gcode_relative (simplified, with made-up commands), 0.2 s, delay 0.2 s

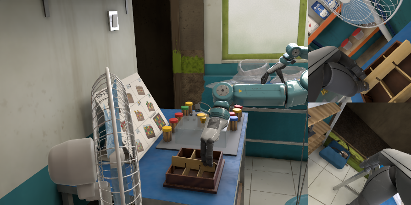R 316 -332 869, -6 0 -100, 100 0 -6, 96, tips 15 -12 123, 21 106 124, 4 106 125. L 443 689 855, 3 10 -99, 2 -99 -10, 0, tips 16 -41 124, 22 -54 125, 4 -54 125. Base. Camera 222 1514 1300, 41 -87 -28, -91 -41 -6

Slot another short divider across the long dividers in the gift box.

T2 G91 G1 X0.9 Y0.3 Z-3.9 A0.0 B0.4 C0.0 S0.0
